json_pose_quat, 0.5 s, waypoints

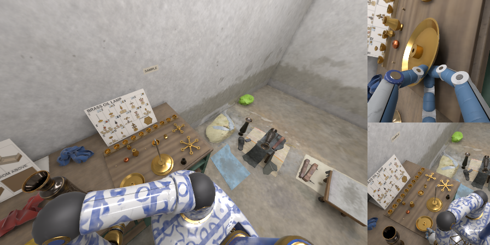R 302 249 41, 73 -45 -52, -44 27 -85, 0, tips 0 -9 146, 5 4 146, -5 4 146. Base. Camera 3 104 826, 53 -40 -75, -60 -80 0
{"arm": {"position": [0.302, 0.249, 0.041], "rotation": [0.238, -0.425, 0.761, -0.428], "gripper": 0.000, "thumb": [0.000, -0.009, 0.146], "index": [0.005, 0.004, 0.146], "middle": [-0.005, 0.004, 0.146]}, "base": [0.000, 0.000, 0.000]}

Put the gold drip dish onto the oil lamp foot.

{"arm": {"position": [0.311, 0.239, 0.123], "rotation": [0.231, -0.394, 0.768, -0.449], "gripper": 0.025, "thumb": [0.000, 0.015, 0.131], "index": [-0.020, -0.012, 0.124], "middle": [0.021, -0.012, 0.123]}}
